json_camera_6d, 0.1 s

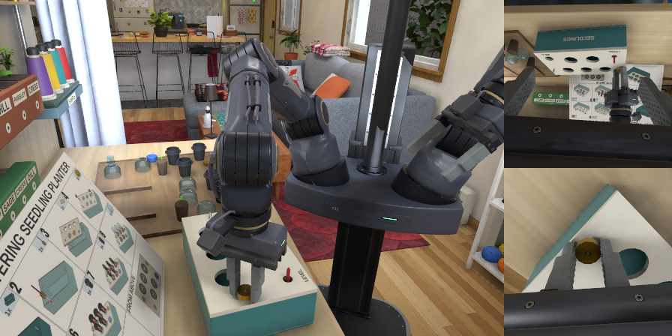R -10 190 565, -2 91 42, -91 -19 37, 26. L 315 -16 635, -69 68 25, 8 41 -91, 110. Base. Camera 1364, 2 -91 -41
{"right": {"position": [-0.010, 0.190, 0.565], "rotation": [-0.410, 0.372, -0.833, -0.912, -0.185, 0.366], "gripper": 0.026}, "left": {"position": [0.315, -0.016, 0.635], "rotation": [0.720, 0.608, 0.335, 0.079, 0.409, -0.909], "gripper": 0.110}, "base": [0.000, 0.000, 0.000]}

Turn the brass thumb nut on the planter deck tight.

{"right": {"position": [-0.010, 0.190, 0.565], "rotation": [-0.496, 0.352, -0.794, -0.868, -0.221, 0.444], "gripper": 0.018}, "left": {"position": [0.316, -0.016, 0.635], "rotation": [0.720, 0.607, 0.335, 0.079, 0.409, -0.909], "gripper": 0.110}, "base": [0.000, 0.000, 0.000]}
